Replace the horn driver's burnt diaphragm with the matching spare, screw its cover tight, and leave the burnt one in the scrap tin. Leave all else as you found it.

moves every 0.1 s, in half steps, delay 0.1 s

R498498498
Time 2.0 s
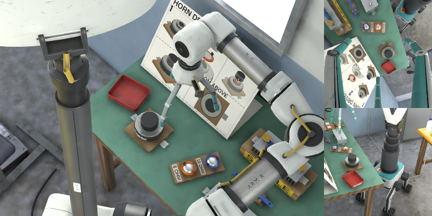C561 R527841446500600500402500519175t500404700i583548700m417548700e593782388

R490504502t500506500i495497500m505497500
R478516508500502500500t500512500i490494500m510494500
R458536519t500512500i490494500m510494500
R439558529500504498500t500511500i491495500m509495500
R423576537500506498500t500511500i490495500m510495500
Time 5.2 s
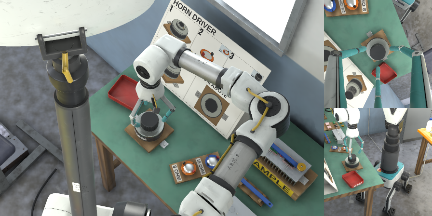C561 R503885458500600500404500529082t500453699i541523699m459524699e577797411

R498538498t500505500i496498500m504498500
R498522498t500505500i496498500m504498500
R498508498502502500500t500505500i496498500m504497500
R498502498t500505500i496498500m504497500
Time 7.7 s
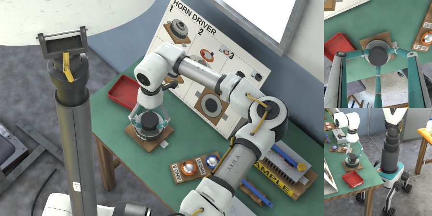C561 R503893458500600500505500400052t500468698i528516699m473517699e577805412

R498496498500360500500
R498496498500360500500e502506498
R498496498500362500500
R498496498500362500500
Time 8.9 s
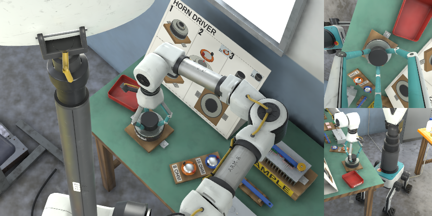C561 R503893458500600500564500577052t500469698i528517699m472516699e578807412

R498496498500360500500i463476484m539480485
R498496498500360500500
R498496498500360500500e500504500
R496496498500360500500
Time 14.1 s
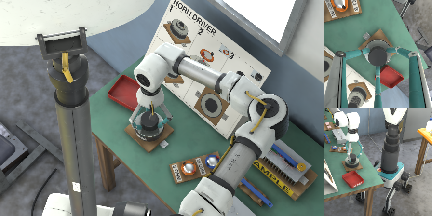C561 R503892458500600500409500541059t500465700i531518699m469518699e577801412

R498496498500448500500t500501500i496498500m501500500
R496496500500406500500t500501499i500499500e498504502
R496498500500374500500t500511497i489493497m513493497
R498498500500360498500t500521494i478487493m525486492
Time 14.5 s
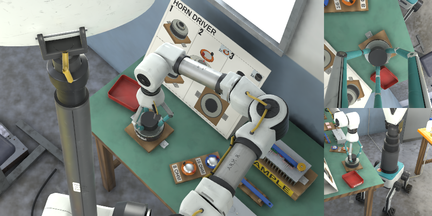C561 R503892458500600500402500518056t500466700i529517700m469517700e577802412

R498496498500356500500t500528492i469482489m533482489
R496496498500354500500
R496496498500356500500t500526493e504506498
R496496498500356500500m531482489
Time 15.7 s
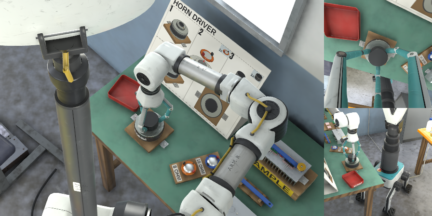C561 R503892458500600500566500425052t500468699i528516699m472516699e577805412

R498496496500356500500e504506498
R498496496500354500500
R498496496500354500500
R498496496500354500500
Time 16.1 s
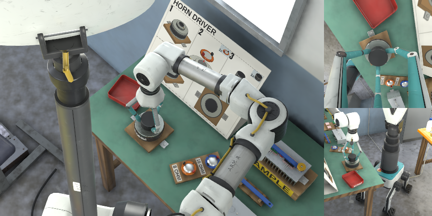C561 R503892458500600500600500498052t500469699i528516699m472517699e577806412

R498496496500356500500i468482489m530481489e506504496
R498496498500356500500
R498496498500356500500
R498496498498354500500
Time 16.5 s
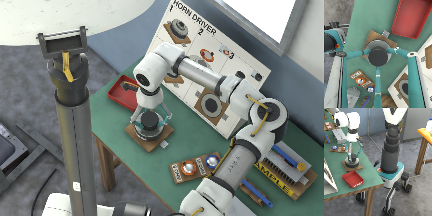C561 R503892458500600500569500573052t500469699i528517699m471517699e577807412

R500496498498354500500e502504498
R498496498500354500500
R498496498500356500500
R498496498500362500500
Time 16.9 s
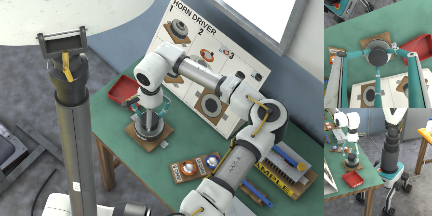C561 R503892458500600500492500600052t500469699i527517699m471516699e578807412

R498496500500402500500
R498496500500446500500
Rt500525494i470481489m532482489
hold
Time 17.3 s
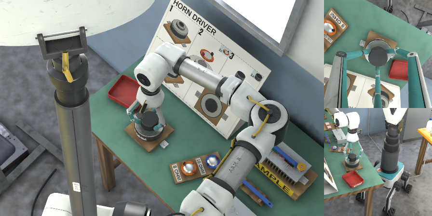C561 R503892458500600500436500577052t500469699i527517699m471516699e578808411

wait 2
Rt500513497i484491496m516491496
Rt500501500i500500501m500500501
Rt500499500i501500500m499500500
R498498498500510500500t500499500i501501500m499501500
R498498498500548498500t500499499i501501499m499501499
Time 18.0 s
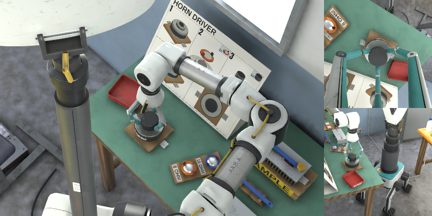C561 R503892458500600500434500575056t500467699i529517700m470517700e578808411

R498498498500592498500t500498500i502501500m498501500e500494500
R498498500500624500500t500496500i503502500m497501500
R498498500500640500500m498501500
R500498498500644500500
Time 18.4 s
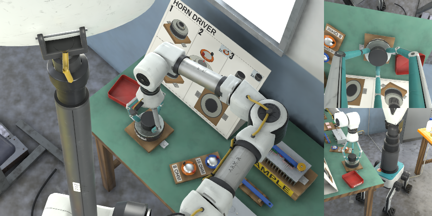C561 R503892458500600500470500595061t500464699i531518699m468518699e578808412

R500498498500646500500e502494498
R498498498500646500500
R498496498500646500500
R498498498500644500500
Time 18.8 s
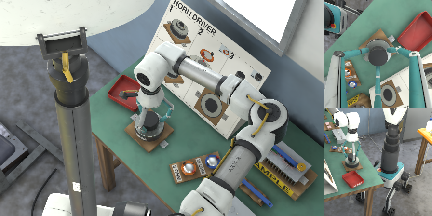C561 R503892458500600500550500587064t500462699i533519699m467519699e578807412

R498498498500644500500
R498498498500646500500e502494498
R498498500500646498500
R498496500500646498500
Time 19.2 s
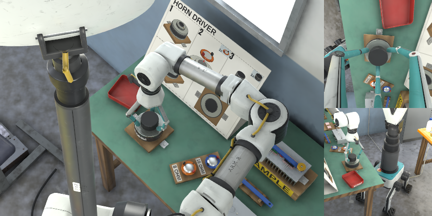C561 R503892458500600500598500522064t500462699i533519699m467519699e578807411

R498498498500646498500
R498498498502646500500
R498498498502644500500e502494498
R498498498500644500500
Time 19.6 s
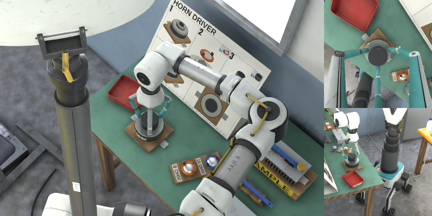C561 R503892458500600500581500442064t500462699i533519699m467519699e577805412

R498496498500646500500
R498498500500646500500
R498498498500646498500
R498498498500646498500e498492500
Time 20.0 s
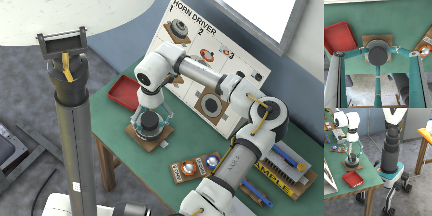C561 R503892458500600500512500401064t500462699i533519699m467519699e578804411

R498498498500646500500
R498498500500646500500
R498498498500644500500
R498498500500644500500e500494500
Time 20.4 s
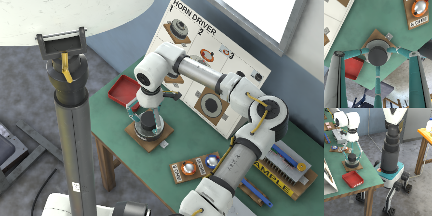C561 R503892458500600500434500425064t500462699i533519699m467519699e577803412

R496496498500646500500
R496496498500646500500
R498498498500638500500e498490500
R498498498500598500500
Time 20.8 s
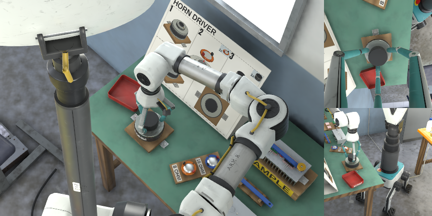C561 R503892458500600500400500498064t500462699i533519699m467519699e577802412

R498498500500554500500
hold
hold
R498498498
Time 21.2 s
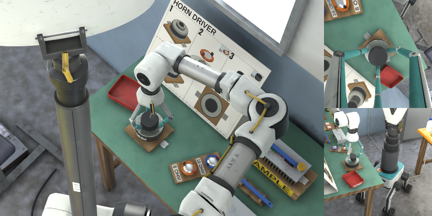C561 R503892458500600500408500540064t500462699i533519699m467519699e577800412

hold
Rt500504500i496498500m504498500
hold
R498498498500498500500t500504500i496498500m504498500
R498498498500494500500t500504500i496498500m504498500
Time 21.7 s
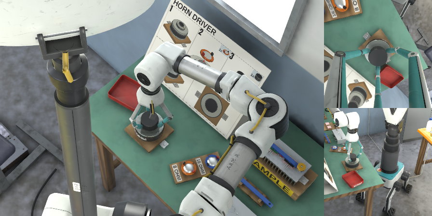C561 R503892458500600500409500541057t500465699i530517699m470517699e577800412

R498498498500468500500i496498500m500501500
R498498498500426498500t500504500i494496499m507496499
R498498500500388498500t500513497i482489495m520489495
R498498500500366500500t500522494i471482490m532483490
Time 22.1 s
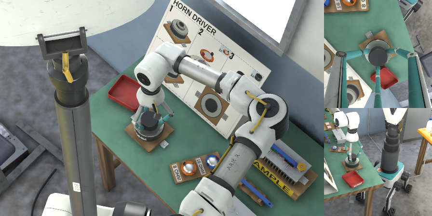C561 R503892458500600500402500517055t500467699i528517699m470517699e577801412

R498498498500358500500t500524493i469481489m533482489e504508498
R498496498500356500500
R496496498500356500500
R496496498500356500500m532483489
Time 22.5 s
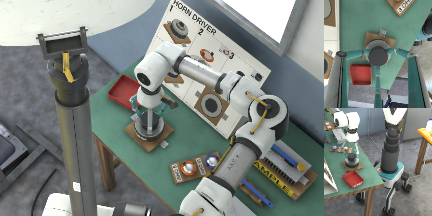C561 R503892458500600500419500441052t500469698i528516699m471516699e577802412

R498496498500356500500i469482489
R498496498500354500500e504506498
R498496498500354500500
R498496496500354500500
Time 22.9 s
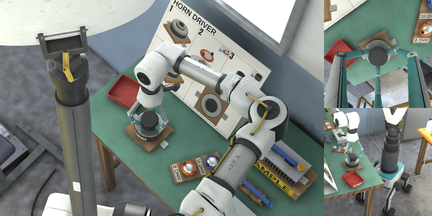C561 R503892458500600500489500401052t500469698i528516699m471516699e577804412

R498496496502356500500
R498498496502356500500
R498496498500356500500e502504498
R498496498500354500500
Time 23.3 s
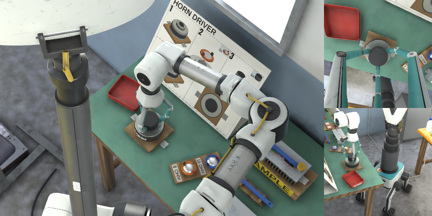C561 R503892458500600500566500425052t500468698i528516699m472516699e578805412

R498496498500354500500
R498498498500354500500
R498498498500356500500
R498498498500356500500e504504498
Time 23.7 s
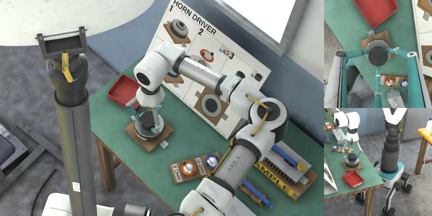C561 R503892458500600500600500498052t500469698i528516699m472516699e577806412

R500496498500356500500
R500496498500354500500
R500496498500354500500
R500498498500354500500
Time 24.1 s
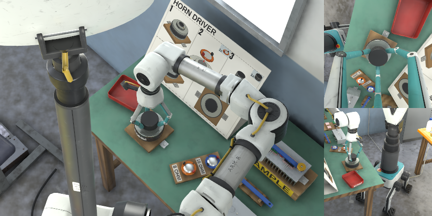C561 R503892458500600500569500572052t500469698i528516699m472516699e578806412

R498498500500356500500e502504498
R498498500500356500500t500522494i468483489m532483489
R498496500500356500500
R498498500500354500500
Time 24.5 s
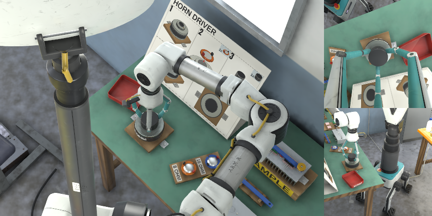C561 R503892458500600500493500600052t500469698i528516699m471516699e578807411

R498498500500380498500
R498498500500424498500
hold
R498498500500488500500
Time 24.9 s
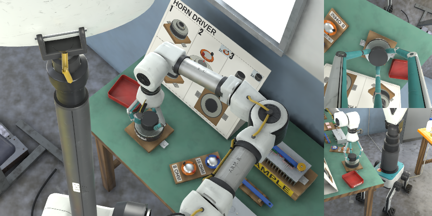C561 R503892458500600500436500577052t500469698i528516699m472516699e578808411

hold
hold
hold
R498498498500502500500t500517496i475487493m524488493
Rt500506499i492496498m508496498
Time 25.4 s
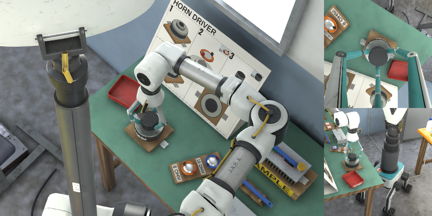C561 R503892458500600500434500575052t500469698i528516699m472516699e578808411

Rt500499500i501500500m499500500
R496498500500510500500t500499500i501501500m499500500
R496498498500546500500t500498500i501501500m499500500e498494502
R496498498500586500500t500498500i501501500m498501500
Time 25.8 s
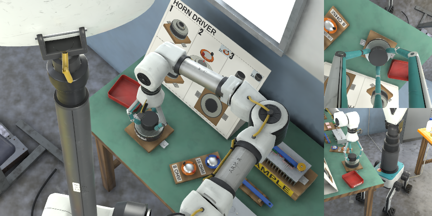C561 R503892458500600500437500577056t500466699i530517699m470518699e578808411

R498496498500616500500t500497500i503502500m497502500
R498496498500628500500t500497500
R500496498500632500500m498501500
R498498498500634500500e498496500
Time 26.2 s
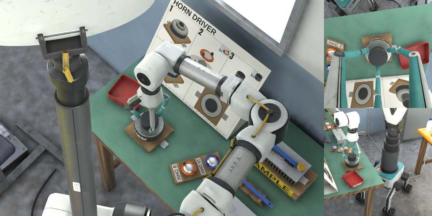C561 R503891458500600500495500600063t500463699i533519699m467519699e578807411

R498498498500634500500t500499501
R498498498500634500500t500499501
R498498498500634500500i501500500
R498498498500634500500
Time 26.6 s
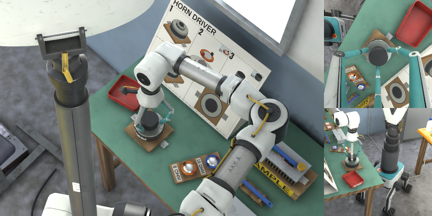C561 R503891458500600500566500575064t500461699i533519699m467519699e578807411

R498498500500634500500e500494500
R498498498500634500500
R498498498500634500500
R498498498500636500500
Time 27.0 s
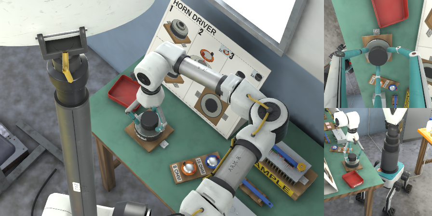C561 R503892458500600500600500508065t500461700i534519699m467519699e578806411

R498498498500636498500
R498498498500628498500e496494502
R498498498500592500500
hold
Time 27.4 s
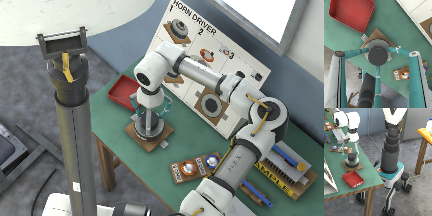C561 R503892458500600500578500438065t500461700i534519699m467519699e577805412

hold
R498498500
hold
hold
Rt500505500i496498500m504498500
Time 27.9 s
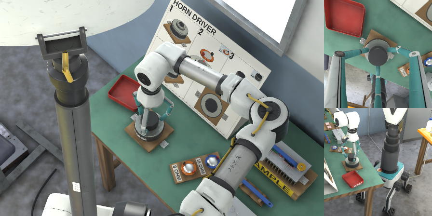C561 R503892458500600500569500428065t500461700i534519699m467519699e578805411

R498496498500498498500
R498496498500496498500t500505500i496498500m504498500
R498498498500486498500t500501500i496498500m504498500
R498498498500454500500i496498500m504497500
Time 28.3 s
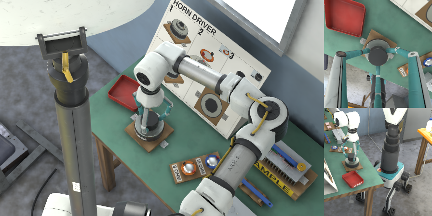C561 R503891458500600500570500429057t500465700i530517699m470517699e577805412

R498498498500418500500t500502500i499499500m501499500
R498496498500392500500t500512497i489493497m512494497
R496496498500380500500t500521495i477486493m524487493
R498496498500376500500t500527492i469481489m532482489e500502500
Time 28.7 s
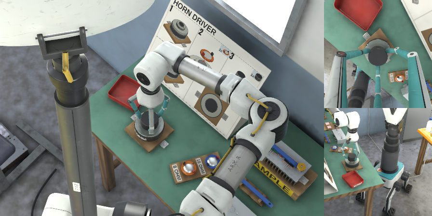C561 R503891458500600500594500466054t500467699i528517699m472517699e577805412

R498496498500374500500i469481489
R498494498500374500500m530481489
R498494498500374500500
R498494498500374500500
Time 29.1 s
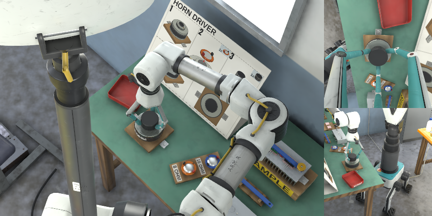C561 R503891458501600500593500537052t500468699i528517699m473517699e577806412

R498494498500376500500
R498494498500376500500e502500498
R498496498500382500500
R498498498500414500500
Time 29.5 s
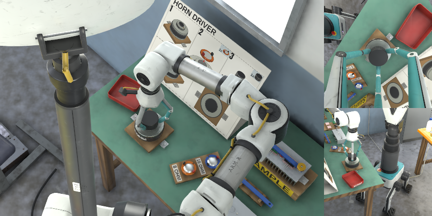C561 R503891458500600500546500589052t500468698i528517699m473517699e578807411

R498498498
R498498498500482498500
hold
hold
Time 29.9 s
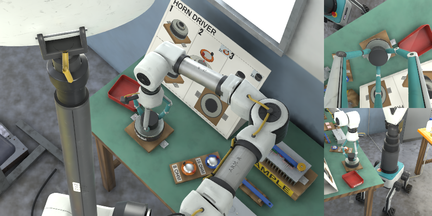C561 R503891458500600500519499598052t500468698i528517699m473517699e578806411

R498496500500500500500
Rt500524494i469481489m530479489
hold
R498488498
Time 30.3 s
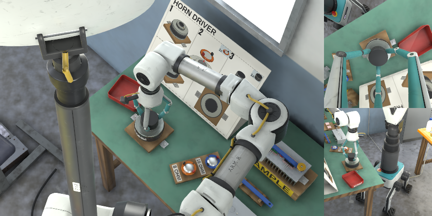C561 R503891458500600500518500598052t500468699i528517699m473517699e578806412

R498472498
R488456502500520500500
R472448507500552500500
R444452517500588500500i470484490
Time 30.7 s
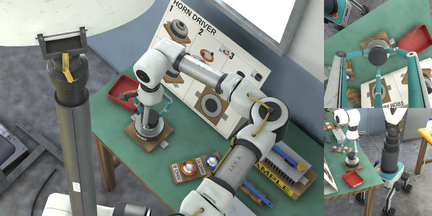C561 R502886458500600500524500597051t500468699i527515699m472518699e578805411

R413468528500614500500e427476547
R389484536500628500500t500524494i470485490m529477488e407484556
R379494540500636500500
R385510538502638500500
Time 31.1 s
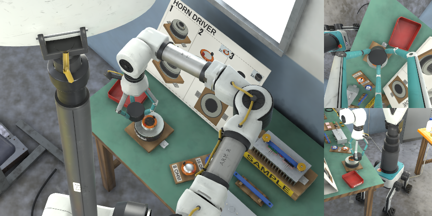C561 R489882463500600500577500564051t500468699i526515699m471518699e567801418

R403530530502638500500
R432560521502638500500
R460586511502638500500
R480600506502628500500i473485490m531476488
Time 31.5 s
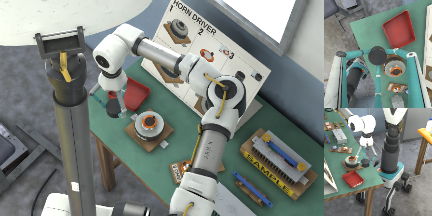C561 R474888468501600499599499490051t500468699i525516699m471518699e551802426

R492594500502610500500e490542506
R498576498502580500500
R500552498502548500500
R498532498
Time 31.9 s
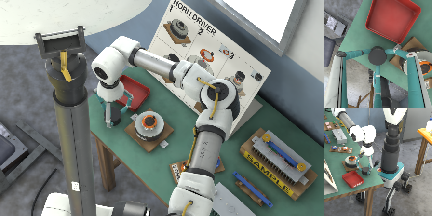C561 R472903468500600500577499436051t500468699i525516699m470517699e548809427

R498516498
hold
hold
R498500500
